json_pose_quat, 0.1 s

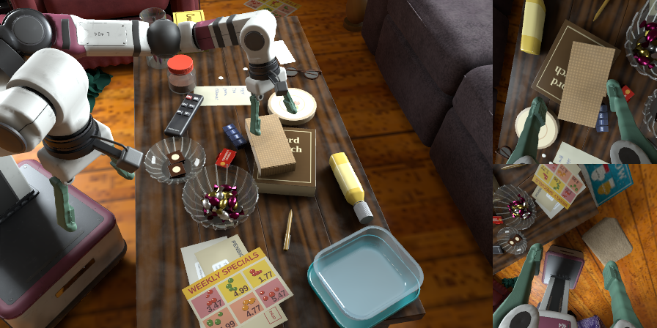R 527 2 807, 0 0 -100, 0 -100 0, 100. L 539 480 594, 30 -7 -95, -27 -96 -1, 100. Camera 937 -193 1350, -37 53 -76, 81 58 0
{"right": {"position": [0.527, 0.002, 0.807], "rotation": [0.000, -1.000, 0.000, 0.000], "gripper": 0.100}, "left": {"position": [0.539, 0.480, 0.594], "rotation": [0.016, 0.979, -0.134, 0.155], "gripper": 0.100}}

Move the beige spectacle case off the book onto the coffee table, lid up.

{"left": {"position": [0.532, 0.475, 0.592], "rotation": [0.046, 0.955, -0.242, 0.164]}}
